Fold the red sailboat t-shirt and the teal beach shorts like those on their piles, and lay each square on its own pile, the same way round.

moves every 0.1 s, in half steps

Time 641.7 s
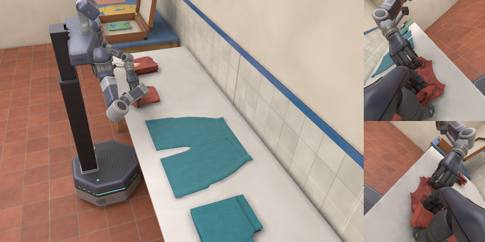C538 R425803685496599513468486594049t515515625i522579626m504579626r487579622l472581609e416743583 L412803723506598483468518593036t515479624i521428625m504427625r487427622l472424609e347757810

R499504497511500504500t501502500i499497500m500498500r500498500l500498500 L499506502489500496500t500498500i500501500m500502500r500501500l500502500
R498504499510500503500t500505499i499497499m500498499r500493500l500493500 L498506499489500496500t500495500i500502500m500501500r500506500l500506500
R497504503508500502500t501510499i499495500m500497499 L499508497490500497500t500489498i500505499m500503499
R496506505508500502500t501517498i500492499m500495499 L501508496492500498500t501483496i500509498m500505498l501505500
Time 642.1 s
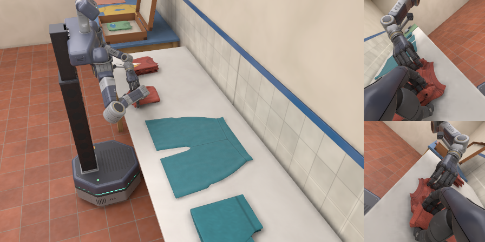C538 R425803685494598519468480593042t515519624i521576625m504577625r487573622l472575609e412745582 L412803723509597476469526591030t515474624i521430625m504429625r487431622l472429609e342758809

R497504503506500502500t502521496i500489498m500494499r500497500l500498500 L501506496494500498500t501485496i500509498m500505499r500503500
R497502503506500502500t501517496i500489498m500493499r500496500l500496500 L499502497494500498500t501489497i500507499m500505500r500503500l500503500
R497500503506500502500i500491499m500493499r500494500l500494500 L498502499494500498500t501491498i499506499m500505500r500503500l500503500
R497500503506500502500t500502500i500495500r500494500l500494500 L498502499492500498500t501493498i499506499m500505499r500503500l500503500
